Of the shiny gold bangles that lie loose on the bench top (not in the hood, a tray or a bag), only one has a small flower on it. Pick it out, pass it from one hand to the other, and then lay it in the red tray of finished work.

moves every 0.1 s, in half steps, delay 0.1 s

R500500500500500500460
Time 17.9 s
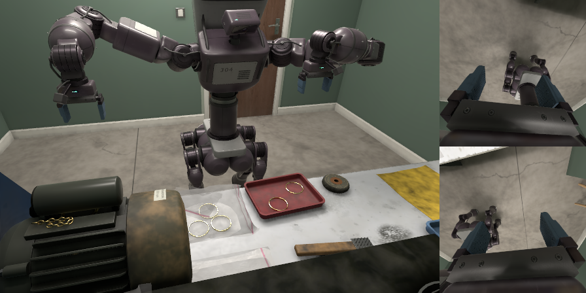C531 R396590436499600500402499479094e377532520 L593590498501600500402501478094e664563544

R507504490497500502460
R521512474492502503460
R538524457488502504500
R548532441483502508460
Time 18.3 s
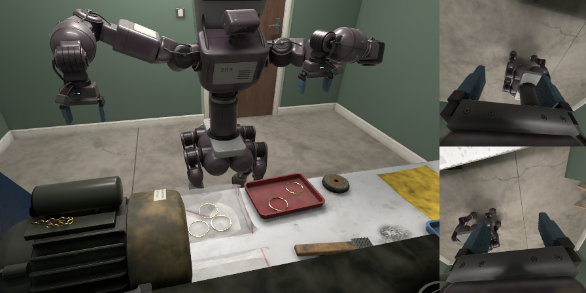C531 R400592431497600495402496480074e376538516 L593590498501600500402501478094e664563544

R556536431480504510460
R560538423477504510460
R560542420477504510470
R559544418476504511500
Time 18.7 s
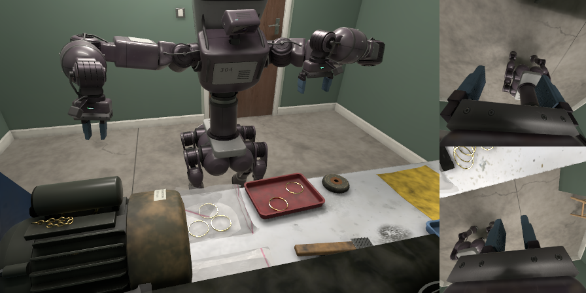C531 R411600416490598481402487484017e377559503 L593590498501600500402501478094e664563544

R558546417476504511500
R556546418476504511500e544566435
R550552417476506511500
R545554416476504511500
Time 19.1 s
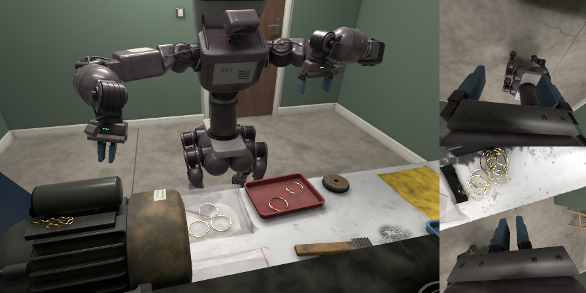C531 R422610399482592465403477491016e386574489 L593590498501600500402501478094e664563544

R538558417476504511500
R532560419476504511500
R524562422477504510500
R515562426478504511500
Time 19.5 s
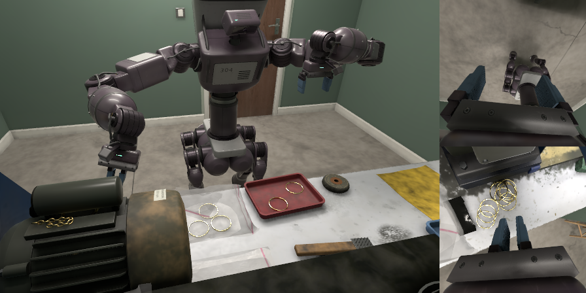C531 R429621385475585453405470497016e394583481 L593589498501600500402501478094e664563544

R503558438482504509500
R496552448486502505500
R490544460492502503500e529516486
R487538470
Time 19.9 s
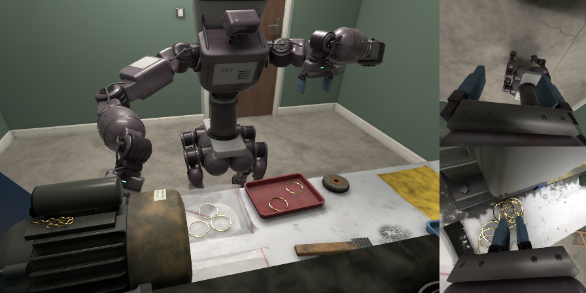C531 R430632372470578445406466503016e404592475 L593590498501600500402501478094e664563544

R488524481
R492514493
hold
hold
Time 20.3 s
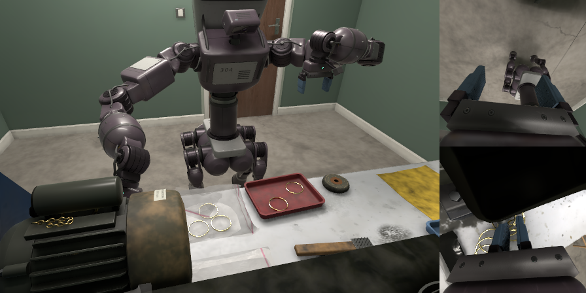C531 R428637369469577445406465504016e408594473 L593590498501600500402501478094e664563544

hold
R500500500
R499502498
R494510492
R491520484
R488526481
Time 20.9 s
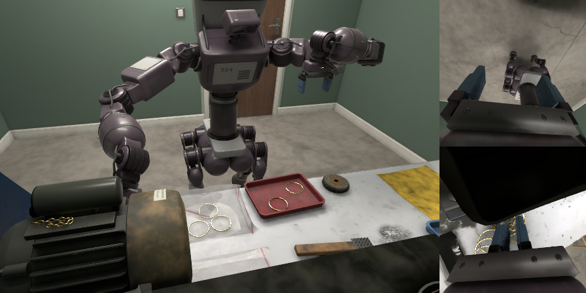C531 R427638368469577445406465504016e409595473 L593590498501600500402501478094e664563544

R488524481
R491522484
R492520486
R493518488
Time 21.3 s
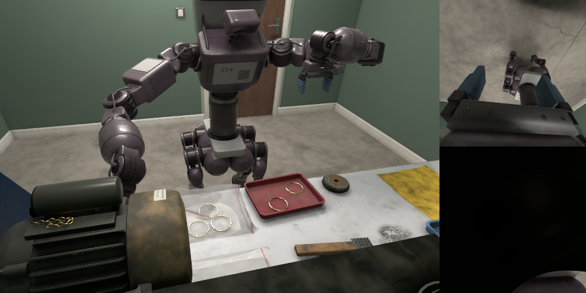C531 R425643365469578445406465504016e413597471 L593590498501600500402501478094e664563544

R493514488
R496510491
R495508494
hold
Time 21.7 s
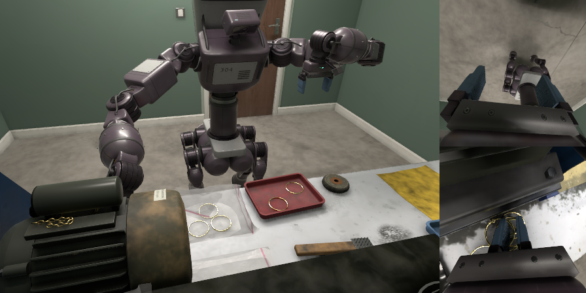C531 R424646362469578445406465504016e415598470 L593590498501600500402501478094e664563544

hold
hold
hold
R500500500500500500485
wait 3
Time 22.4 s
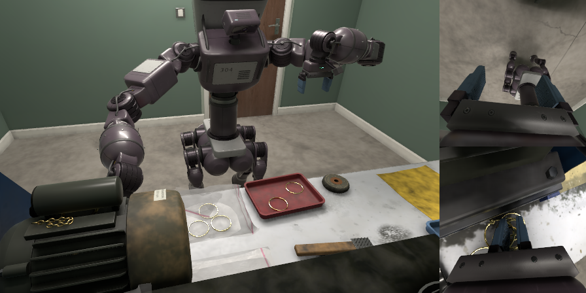C531 R424647362469578445406465504016e416598470 L593590498501600500402501478094e664563544

hold
hold
R500498500
R504492505
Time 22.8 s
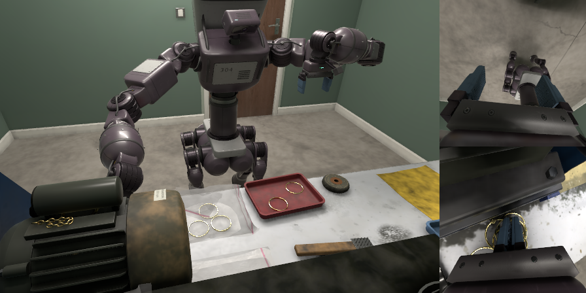C531 R424647362469578445406465504003e416598470 L593590498501600500402501478094e664563544

R508482514
R512472523
R513464528
R513464528
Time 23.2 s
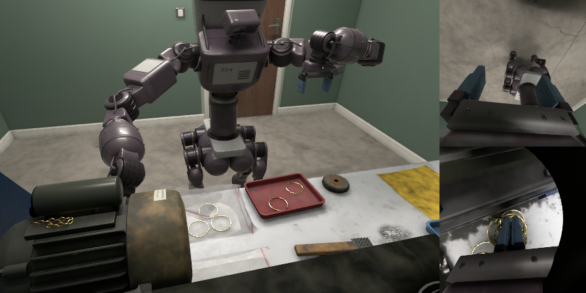C531 R425643365469577445406465504003e412597471 L593590498501600500402501478094e664563544

R510470523
R507484512
R502494503
hold
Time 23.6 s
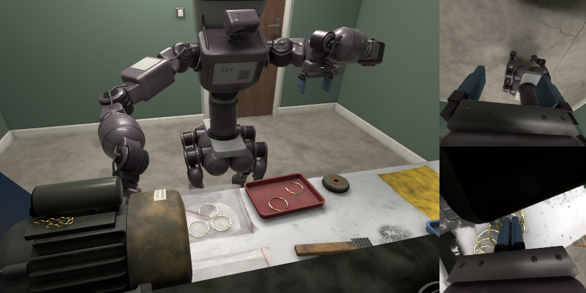C531 R428637369469577445406465504003e408594474 L593590498501600500402501478094e664563544

hold
R507480512502500499500 L493500488498500504484
R513460528504502495500 L486500475494500509500
R523450538510508487500 L480502463492500513500
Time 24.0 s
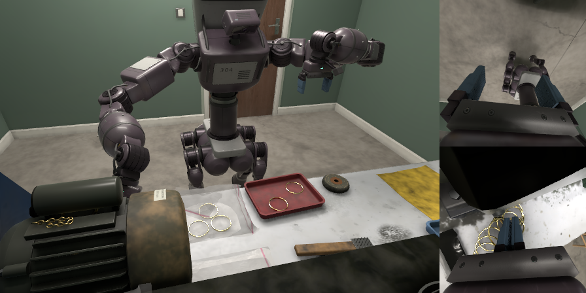C531 R429633372470578446406466504003e406593474 L592590496498600499402497478094e663564542

R528456541519514478500e490474500 L476502458489500516500
R537460540522516473500 L473504450489498518500
R542462539524518472500 L471502444487498520500
R547466540524518472500 L468502444488500521500
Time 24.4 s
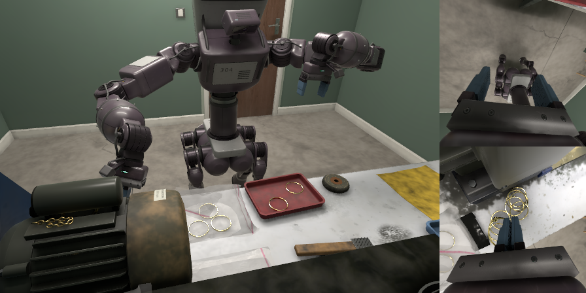C531 R436624380479589460402482511003e405589474 L586590486486599491404484478078e661569537

R550470537524518472500 L468502444488500521500
R555474536524518472500 L469502446487500520500
R556474535524518472500 L469500446486498521500
R559478536524518472500 L469502446486498521500
